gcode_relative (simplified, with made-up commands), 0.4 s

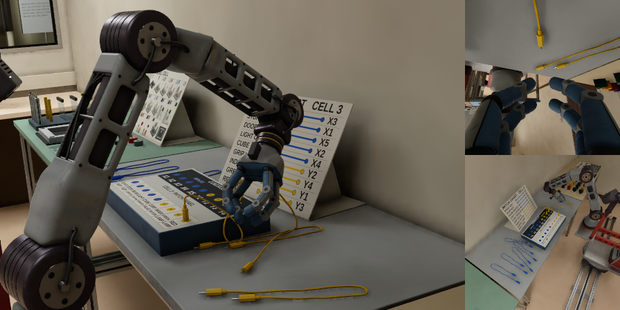R 702 18 118, -62 -44 -65, 56 -83 4, 18, tips 18 -17 147, 18 17 147, -18 17 146, -18 -17 146. Base. Camera 203 -1000 510, 42 88 -23, 90 -44 -6

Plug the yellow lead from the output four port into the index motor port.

G91 G1 X1.0 Y-1.2 Z-35.3 A-1.9 B5.3 C1.8 S18.6
